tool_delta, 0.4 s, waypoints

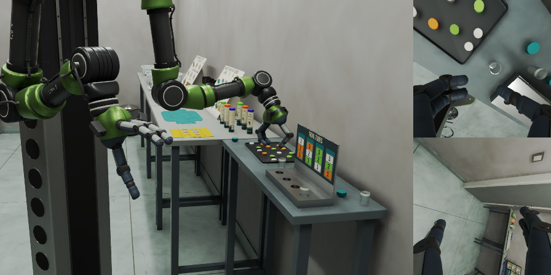R -107 254 731, 65 54 -54, 42 -84 -34, 126, tips 0 -75 146, 12 74 147, -12 74 147. L 254 404 1419, 3 100 -4, 71 -4 -70, 44, tips 0 31 129, 12 -30 131, -12 -30 130. Base. Camera 484, 1 26 97, 100 -3 0

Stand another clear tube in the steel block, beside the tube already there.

R500500500i500500500m500500500 L519530527504501475500t500500500i500499500m500500500 B500500500
